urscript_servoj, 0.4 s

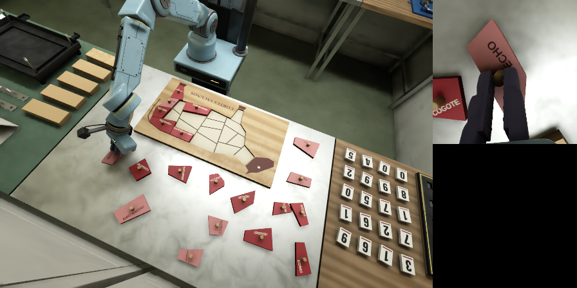R joints 8 51 20 71 -55 48 -139, 771 -4 56, 42 -18 -89, -41 -91 -1, 10. Torso joints 414. Base. Camera 960 373 697, -48 -10 -87, -38 92 10
servoj([0.1344, 0.8913, 0.3524, 1.2403, -0.9613, 0.8455, -2.4208])
rq_move(218)
set_torso([0.414])
set_base([0.000, 0.000, 0.0000])

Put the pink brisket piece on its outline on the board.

servoj([-0.0119, 0.7814, 0.2557, 1.3212, -0.9765, 0.9812, -2.1674])
rq_move(253)
